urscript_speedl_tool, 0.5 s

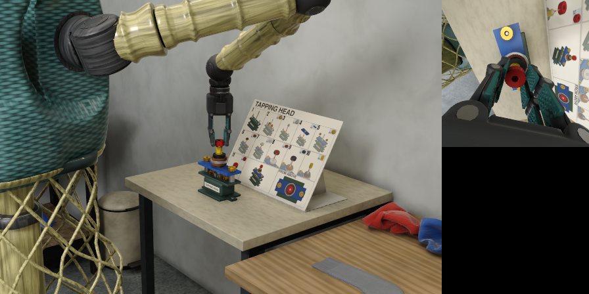R -1 520 1888, 0 100 0, 99 0 10, 30. Base. Camera 708, 0 28 96, 100 -1 0

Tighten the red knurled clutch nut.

speedl(in_tool([0.000, -0.001, 0.001, 0.00, 0.00, 1.84]), a=5)
rq_move(253)
set_base([0.000, 0.000, 0.000])
